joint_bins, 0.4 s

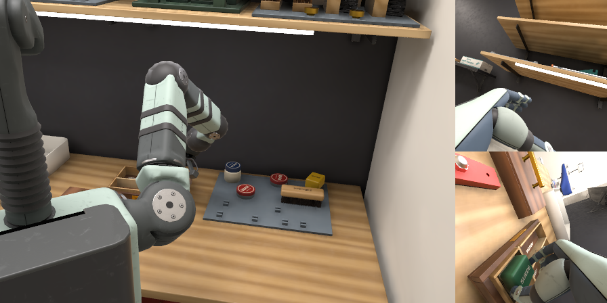R joints 133 17 -48 100 -63 -6 -75, 487 -408 858, 23 -19 -95, 63 78 0, 28, tips 12 11 104, 12 66 105, 5 38 53, -9 36 47. L joints 143 62 41 111 -17 -3 -4, 541 140 1187, 17 -97 -14, -91 -10 -41, 81, tips 13 10 103, 18 -89 104, 3 -89 105, -11 -90 102. Torso joints 627. Base. Camera -529 33 1496, 76 -48 -43, -52 -86 4

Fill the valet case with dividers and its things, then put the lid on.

125 130 129 126 128 128 126 41 127 126 128 128 130 129 128 128 128 128 128 128 128 128 128 128 128 128 128 255 128 128 128 128 128 128 128 128 128 128 128 128 128 128 128 128
